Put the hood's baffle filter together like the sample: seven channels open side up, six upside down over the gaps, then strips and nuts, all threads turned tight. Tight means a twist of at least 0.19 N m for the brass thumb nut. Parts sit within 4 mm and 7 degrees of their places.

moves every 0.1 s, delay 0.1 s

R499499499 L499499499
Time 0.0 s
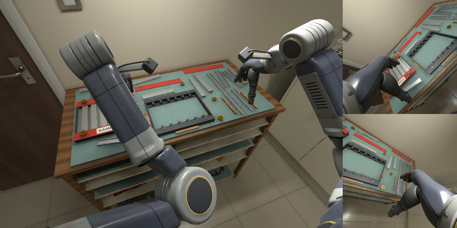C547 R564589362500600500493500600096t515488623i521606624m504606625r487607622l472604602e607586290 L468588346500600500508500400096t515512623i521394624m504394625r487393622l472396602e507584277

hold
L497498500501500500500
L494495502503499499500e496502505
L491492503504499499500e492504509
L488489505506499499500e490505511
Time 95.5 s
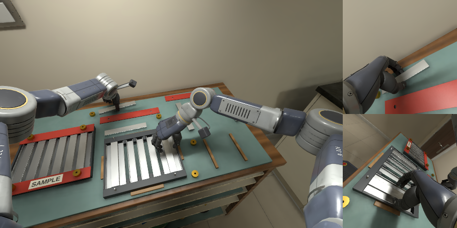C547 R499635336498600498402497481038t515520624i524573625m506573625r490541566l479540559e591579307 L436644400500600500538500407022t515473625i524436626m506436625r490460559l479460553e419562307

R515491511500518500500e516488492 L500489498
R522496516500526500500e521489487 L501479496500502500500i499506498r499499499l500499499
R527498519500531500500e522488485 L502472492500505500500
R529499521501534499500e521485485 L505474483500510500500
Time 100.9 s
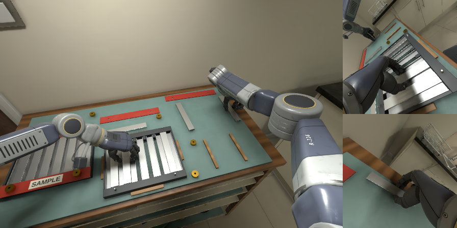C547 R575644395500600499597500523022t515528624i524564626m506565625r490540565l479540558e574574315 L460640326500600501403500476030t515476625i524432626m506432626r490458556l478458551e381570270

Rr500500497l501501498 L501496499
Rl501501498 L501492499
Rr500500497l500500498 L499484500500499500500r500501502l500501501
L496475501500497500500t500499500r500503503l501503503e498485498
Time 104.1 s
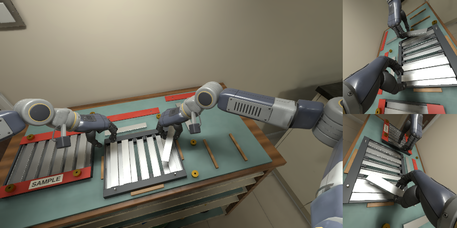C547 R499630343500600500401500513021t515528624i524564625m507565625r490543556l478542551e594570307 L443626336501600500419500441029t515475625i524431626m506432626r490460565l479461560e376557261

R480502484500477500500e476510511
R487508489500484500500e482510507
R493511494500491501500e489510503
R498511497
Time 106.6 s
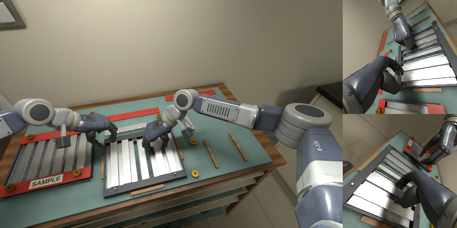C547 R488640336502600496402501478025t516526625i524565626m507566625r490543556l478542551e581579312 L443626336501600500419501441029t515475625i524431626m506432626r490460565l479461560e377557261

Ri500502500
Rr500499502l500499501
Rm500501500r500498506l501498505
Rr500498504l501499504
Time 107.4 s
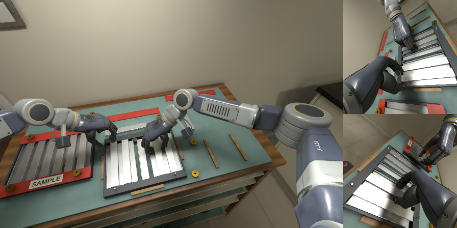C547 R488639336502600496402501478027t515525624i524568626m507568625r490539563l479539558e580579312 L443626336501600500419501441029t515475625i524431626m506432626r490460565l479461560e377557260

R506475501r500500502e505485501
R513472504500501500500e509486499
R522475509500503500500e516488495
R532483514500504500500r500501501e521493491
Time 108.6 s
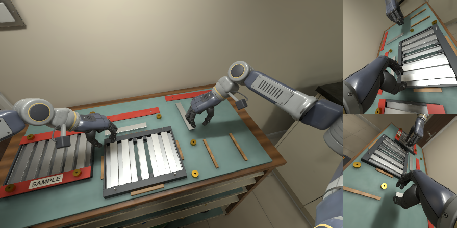C547 R532626357500600499400500495027t515525624i524568626m507568625r491540566l479539560e602572301 L443626336501600500419501441029t515475625i524431626m506432626r490460565l479461560e376557260

R549500523501505500500e504499497
R545500521501505500500
R539499518501504500500
R529499513501503500500
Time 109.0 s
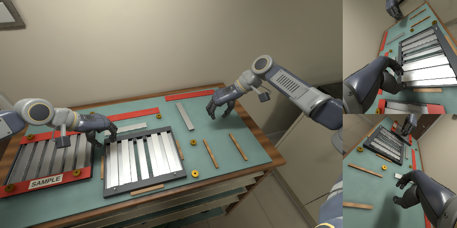C547 R553626367500600500400500502027t515525624i524568626m507568625r491540566l479539560e604572298 L443626336501600500419500441029t515475625i524431626m506432626r490460565l479461560e376557260

R518500508500502499500
R510500503500501499500
hold
hold
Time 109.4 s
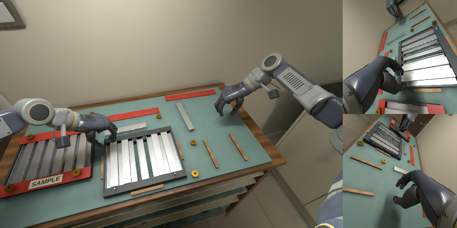C547 R560626370500600500400500504027t515525624i524568626m507568625r491540566l479539560e604573298 L443626336501600500419500441029t515475625i524431626m506432626r490460565l479461560e376557260

R499499499
hold
B500499504
B500496516
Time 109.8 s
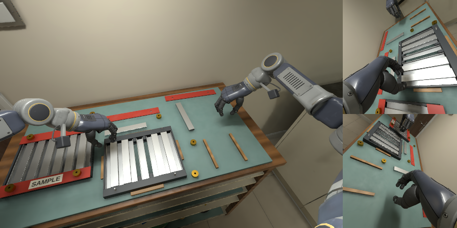C547 R560626370500600500400500504027t515525624i524568626m507568625r491540566l479539560e604573298 L443626336501600500419500441029t515475625i524431626m506432626r490460565l479461560e376557261

B500492533
B500488549
B500485559
B500483564
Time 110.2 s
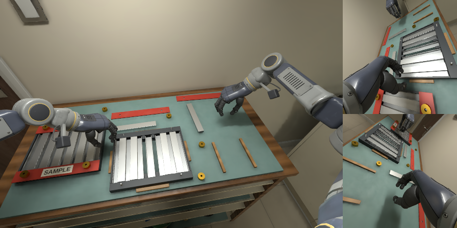C547 R560626370500600500400500504027t515525624i524568626m507568625r491540566l479539560e605573296 L443626336501600500419500441029t515475625i524431626m506432626r490460565l479461560e377557263

B500483565
B500485560
B500488551
B500491537
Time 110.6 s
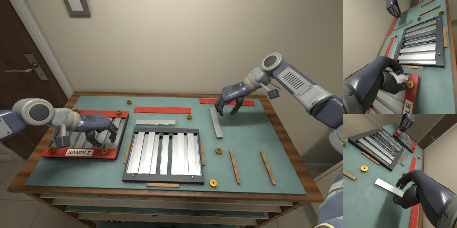C547 R560626371500600500400500504027t515525624i524568626m507568625r491540566l479539560e604573297 L443626336501600500419500441029t515475625i524431626m506432626r490460565l479461560e376557263

B500495520
hold
hold
hold
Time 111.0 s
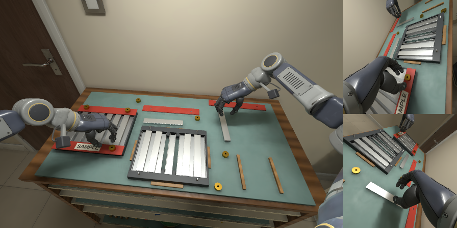C547 R560626370500600500400500504027t515525624i524568626m507568625r491540566l479539560e604573299 L443626336501600500419501441029t515475625i524431626m506432626r490460565l479461560e376557260

hold
L504499503500498500500t500502500i500497500m500497500
L510499508500495500500t500504500i500496500m500496500
L518500515500490500500
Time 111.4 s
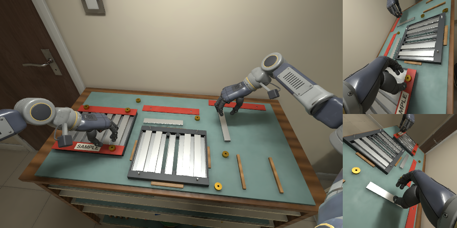C547 R560626370500600500400500504027t515525624i524568626m507568625r491540566l479539560e604573299 L445626337501600500421501439032t515476625i524430626m506430626r490460565l479461560e377557261

L527500522500485501500
L534500529500482501500
L540499534500479500500t500500499e534480549
L543499536501477500500e540489550
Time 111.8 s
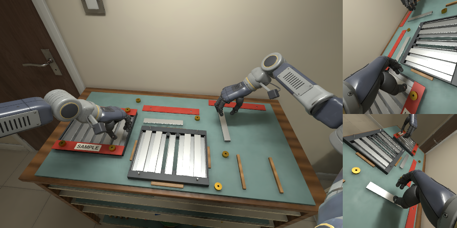C547 R560626370500600500400500504027t515525624i524568626m507568625r491540566l479539560e604573298 L457626348500600499437500423037t515479625i524428626m506428626r490460565l479461560e384548275

L543499537501476500500e545494548
L543501537501476500500e550501546
L543505537500476501500e553509542
L538513532500479501500e551516535
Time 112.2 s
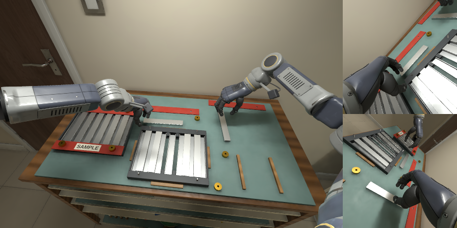C547 R560626370500600500400500504027t515525624i524568626m507568625r491540566l479539560e604573298 L477626364500600500467500406037t515479624i524428626m506428626r490460565l479461560e403545296

L531520526501483500500e546520527
L520519518501487500500
L512514510500492500500
L504508504500496500500
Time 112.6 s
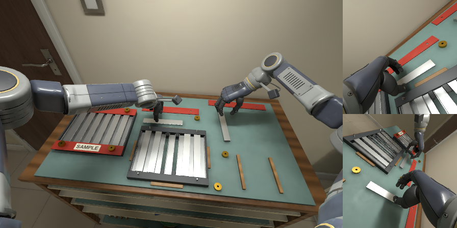C547 R560626370500600500400500504027t515525624i524568626m507568625r491540566l479539560e603572298 L489633374500600500489500401037t515479624i524428626m506428626r490460565l479461560e422552307

hold
hold
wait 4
L498499498
hold
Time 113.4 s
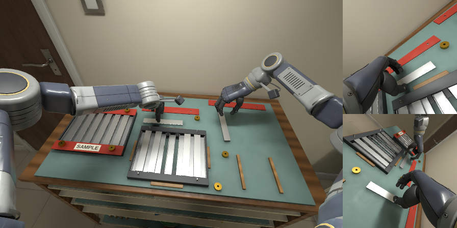C547 R560626370500600500400500504027t515525624i524568626m507568625r491540566l479539560e604572298 L490635375500600500491500400037t515479624i524428626m506428626r490460565l479461560e425554308

L499499499
hold
hold
L495505500
L492510501
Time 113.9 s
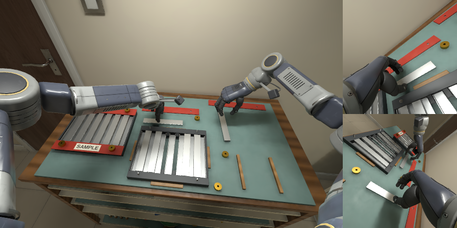C547 R560626370500600500400500504027t515525624i524568626m507568625r491540566l479539560e604572298 L490635375500600500491500400037t515479624i524428626m506428626r490460565l479461560e425554308

L493513500
L497513499
L499511499
L500509498
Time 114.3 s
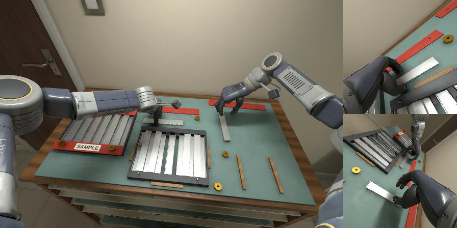C547 R560626370500600500400500504027t515525624i524568626m507568625r491540566l479539560e604572298 L487641376500600500491500400037t515479624i524428626m506428626r490460565l479461560e424557308

L500506498e503503501
L499503499e503501501
hold
Lm500499500
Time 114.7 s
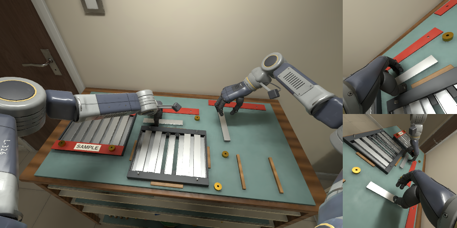C547 R560626370500600500400500504027t515525624i524568626m507568625r491540566l479539560e604572298 L488643376500600500491500400036t515479624i524428626m506428626r490460565l479461560e425559309

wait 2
R500502499t500495500i500505500m500505500 Lt500496501i500506500m500505500
R500505499
R501513498 Lt500495500i500507500m500506500
R501519498 Lt500494500i500507500m500506500
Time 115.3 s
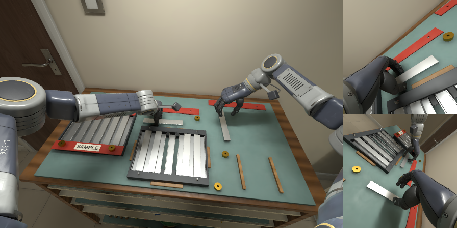C547 R560627370500600500400500504036t515521625i524572626m507573625r491540566l479539560e603573298 L487643376500600500491500400029t515476625i524431626m506432626r490460565l479461560e425559309

R501518498500501500500 Lt500494500i500508500m500506500
R501512499 L500501498t500499500i499509499m500501500
R500506499 Lt500500499i499510499
Lt500493498i499505498m500504498
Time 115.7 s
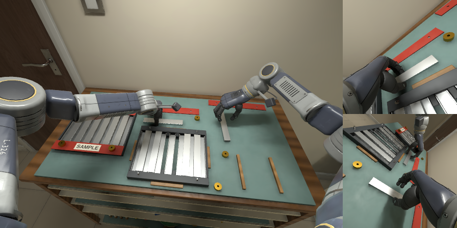C547 R561635370500600500400500505037t515521624i524573626m507573625r491540566l479539560e603577298 L487643376500600500492500400024t515475625i524436627m506435626r490460565l479461560e425559309

R499499498 L500498497t501487497i499506498m500506498r500499498l500499498
L500494497t502483496i499507497m500507498r500500497l501500497
L499485498500501500500r500500497l501500497
L499479497500502500500t502485497r500500497l501500497
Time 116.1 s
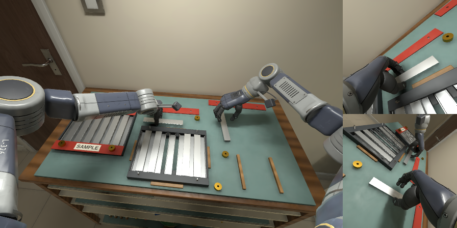C547 R561635370500600500400500505037t515521624i524573626m507573625r491540566l479539560e603578297 L488641376500600500491500400021t515473625i525437626m507437626r490460563l479461557e425558309

L501476494500507500500i498508498r500500497e493485496
L502476490500513500500r500500497l500500498
L503481483500519500500m499507497r500499497l500500498
L505487478500526499500
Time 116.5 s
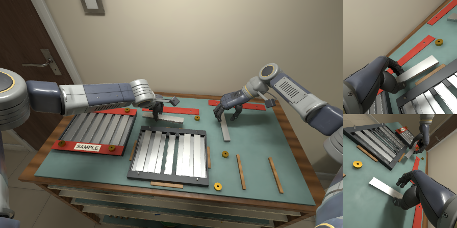C547 R561635370500600500400500505037t515521624i524573626m507573625r491540566l479539560e603578297 L488632373499600500477500403021t515473625i524437626m507436626r490460560l479461554e421552307

L506493475500530499500r500499498l500499498e480502491
L506498474500533499500e482508492
L507499473500534499500
L507499473500534499500m500506498r499499499l500499499
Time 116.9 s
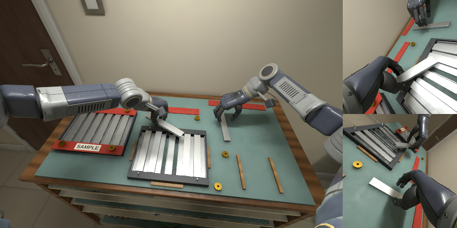C547 R561635370500600500400500505037t515521624i524573626m507573625r491540566l479539560e603578298 L491630362500600500436500423021t515473625i524437626m506437625r491459557l479460552e412552303

L507500473500534500500
L506500472500534500500e493527496
L506499472500534500500t501486496r500498499l500499499e498524498
L507499474500534500500e505522502
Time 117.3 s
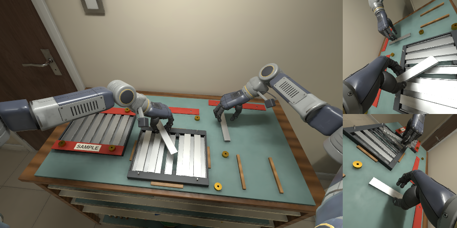C547 R561635370500600500400500505037t515521624i524573626m507573625r491540566l479539560e603578298 L494629351500600500407500464021t515473625i524437626m507437626r490458556l478459552e406563300

L506500477500530500500e507517503
L505501480500525500500e508511504
L503505485500518500500
L501510491500511500500
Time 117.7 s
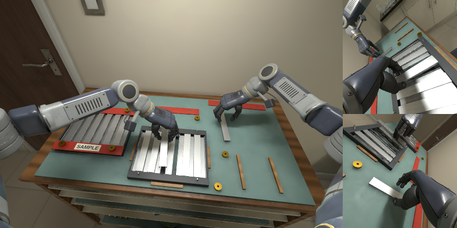C547 R561635370500600500400500505037t515521624i524573626m507573625r491540566l479539560e603578298 L496630341500600500400500505021t515473625i524437626m507437626r490457556l478458551e408570300

L500512495
L500511497500501500500
L499506499
hold
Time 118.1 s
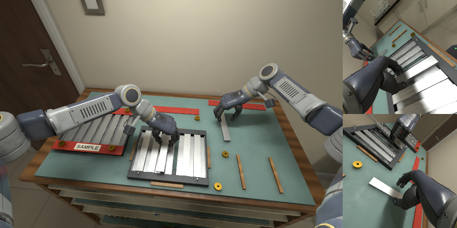C547 R561635370500600500400500505037t515521624i524573626m507573625r491540566l479539560e603578298 L497635340500600500401500511021t515473625i524437626m507437626r490457556l478458551e409574301

L499499499500500500500
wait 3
R499499499
R498499499
hold
hold
